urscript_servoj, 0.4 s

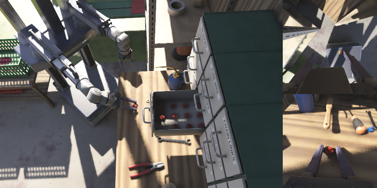R joints 1 70 96 45 -56 119, 752 -48 916, 57 57 -59, 71 -71 0, 37. L joints 0 2 7 0 -90 0, 459 170 818, 0 0 -100, 0 -100 0, 80. Torso joints 566. Camera 1128 -340 1928, -35 32 -88, 73 68 -3
servoj([0.0255, 0.070, 0.096, 0.7848, -0.9799, 2.0825]) # right
rq_move(138) # right
servoj([0.0002, 0.002, 0.007, -0.0004, -1.5716, 0.0001]) # left
rq_move(0) # left
set_torso([0.566])

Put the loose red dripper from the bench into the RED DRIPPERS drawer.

rq_move(202) # right
